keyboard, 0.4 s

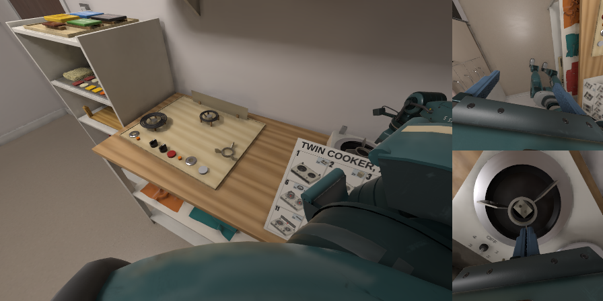R 535 458 420, 1 100 0, 85 -1 52, 1. L -413 72 0, 0 100 0, 83 0 56, 110. Base. Head -34 46. Camera 566, 0 72 70, 100 0 0

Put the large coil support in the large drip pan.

R> f3 w1 x1
